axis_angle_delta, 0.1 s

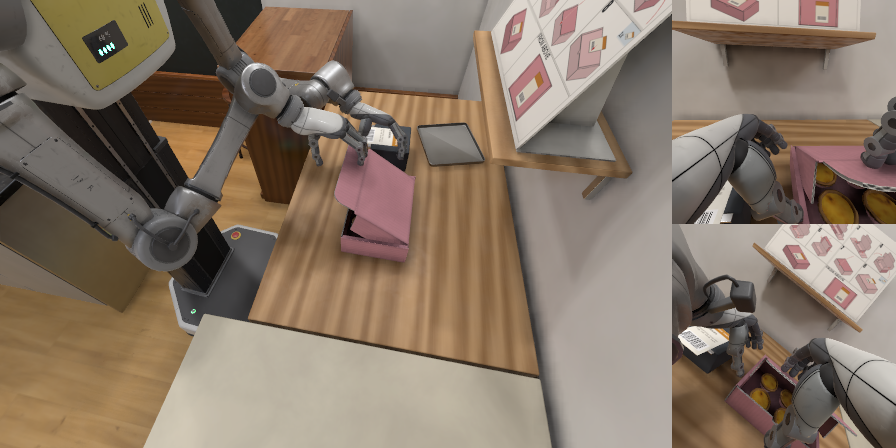R 487 78 984, 22 4 -97, 96 18 23, 84, tips 10 1 134, 25 101 135, 6 102 135, -11 102 131. L 576 170 921, 28 -55 -78, -95 -30 -13, 79, tips 11 -3 134, 25 -98 136, 6 -98 135, -11 -99 131. Base. Camera 642 -453 1478, -18 56 -81, 96 27 -3

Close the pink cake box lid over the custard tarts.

right position: 0.0 0.1 -0.7; rotation: -0.10 0.95 -0.31 1.6; gripper: 8.4; thumb: 0.0 0.0 0.0; index: 0.0 -0.1 0.0; middle: 0.0 0.0 0.0; ring: 0.0 0.0 0.0
left position: 0.9 0.2 -0.2; rotation: -0.33 0.41 -0.85 3.5; gripper: 8.4; thumb: -0.1 0.3 0.0; index: 0.0 -0.4 0.0; middle: 0.0 -0.4 0.0; ring: 0.0 -0.4 0.0
base: 0.0 0.0 0.0
